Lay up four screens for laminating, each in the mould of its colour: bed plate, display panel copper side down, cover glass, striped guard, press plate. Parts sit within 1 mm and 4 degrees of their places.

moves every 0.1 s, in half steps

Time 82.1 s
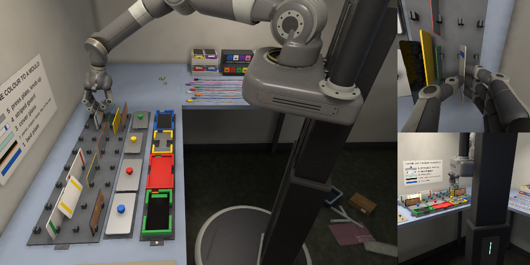C537 R392655502482598499402482493000t500489676i530509678m500509679r470510678e487537487

R508430501500500506500
R524422502499500512500e541412537
R542426501499500516500
R562446505499500518500
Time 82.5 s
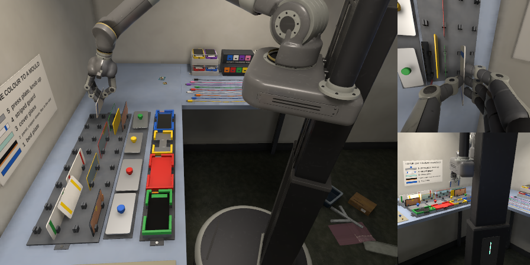C537 R398639503472596499404472493000t500489676i530509678m500509679r470510678e496518494

R574470503496500522500
R588492502496498524500
R598504505496498526500
R606512504496500526500
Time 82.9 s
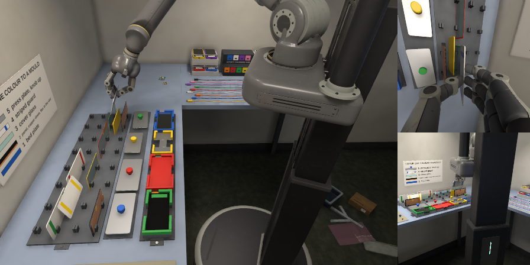C537 R418638504454589497411454494000t500489676i530509678m500509679r470510678e512502501

R606516502496500526500
R604522500498498528500
R602528501498498528500
R598534503498500526500
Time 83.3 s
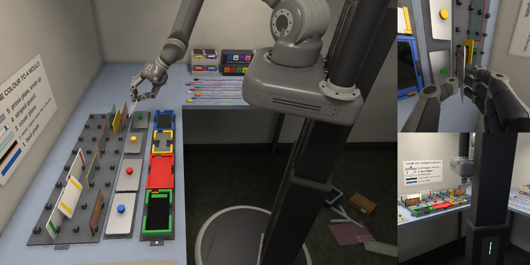C537 R438641504439579496421439494000t500489676i530509678m500509679r470510678e521496505

R596542503496500526500
R592544505498500524500
R586542504498500522500
R576536502499498518500
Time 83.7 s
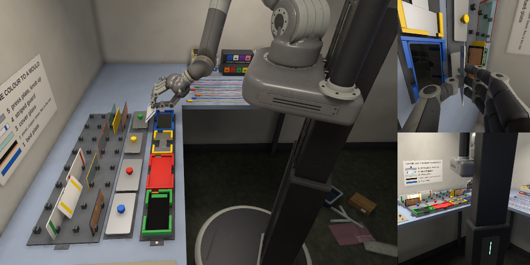C537 R460651505425566495434425496000t500489676i530509678m500509679r470510678e534508517

R568530501499498512500
R556524502499500508500
R540516501500500506500
R520508499
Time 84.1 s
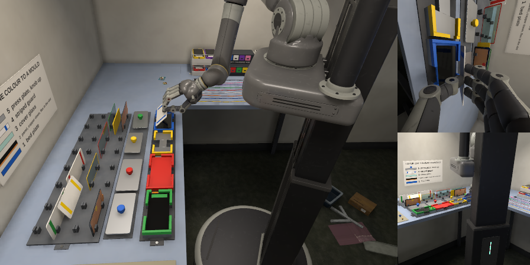C537 R471655505421561495439421495000t500489676i530509678m500509679r470510678e544517523

R506504498
hold
hold
hold
R500506500496502500500
